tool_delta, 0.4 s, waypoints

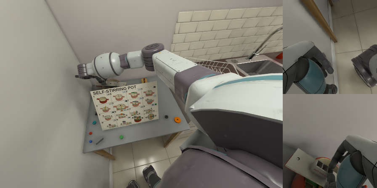R -313 608 635, 22 97 5, 16 -9 98, 5, tips 23 39 133, 27 73 136, 9 56 79. L -201 971 -176, 27 89 -36, 53 -45 -72, 30, tips 21 -33 153, 30 -83 154, 6 -83 155. Base. Head -36 51. Camera 1532, 0 78 63, 100 0 0

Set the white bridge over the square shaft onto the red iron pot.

R501500507500500499495t503519491i504482488m500500500 L500500500500500500501t500500500i500499500m500500500 B500500500
